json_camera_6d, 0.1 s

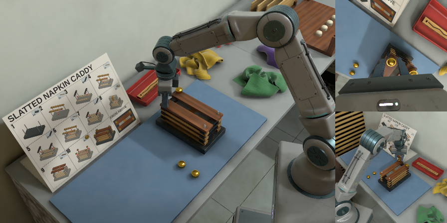R -9 -41 1337, -1 69 73, 4 -73 68, 35. Base. Camera 1091, 0 -68 -73
{"arm": {"position": [-0.009, -0.041, 1.337], "rotation": [-0.999, -0.036, 0.019, 0.039, -0.728, 0.685], "gripper": 0.035}, "base": [0.000, 0.000, 0.000]}

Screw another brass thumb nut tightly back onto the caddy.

{"arm": {"position": [-0.009, -0.041, 1.337], "rotation": [-0.897, 0.315, -0.310, -0.442, -0.652, 0.616], "gripper": 0.035}, "base": [0.000, 0.000, 0.000]}
